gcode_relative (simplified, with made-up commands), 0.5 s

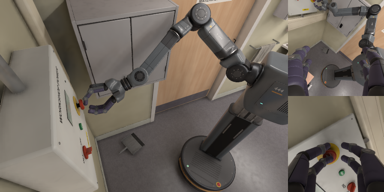R 653 -758 1447, 79 -53 -31, 4 54 -84, 30, tips 22 -24 176, 22 25 176, -22 25 176, -22 -17 172. L 473 13 1618, -27 -77 -58, -93 4 38, 151, tips 22 88 176, 22 -88 176, -22 -88 176, -22 88 176. Camera 888 -323 2017, -56 -33 -76, -54 84 2

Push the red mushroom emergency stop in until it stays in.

T1 G91 G1 X-18.3 Y17.2 Z0.3 A0.0 B0.0 C0.0 S29.4
T1 M100 (ring) 0.0 -8.5 2.3
T2 G91 G1 X0.1 Y0.7 Z0.0
